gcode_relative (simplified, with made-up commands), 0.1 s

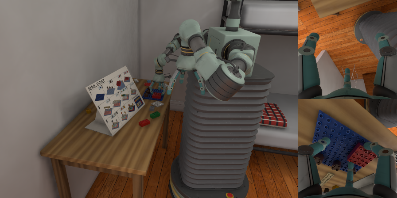R 362 -364 30, 0 -1 -100, 23 97 -1, 89, tips 0 -56 147, 37 35 146, -37 34 146. L 300 286 343, 0 0 -100, 0 -100 0, 142, tips 0 82 147, 71 -41 147, -71 -41 147. Base. Camera 483 1143 714, -3 -90 -44, -100 2 2

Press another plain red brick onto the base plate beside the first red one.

T1 G91 G1 X-0.7 Y-1.0 Z0.1 A0.0 B0.0 C0.0 S73.8
T1 M100 (index) 1.7 -0.8 0.6
T1 M100 (middle) -2.0 -0.4 1.0
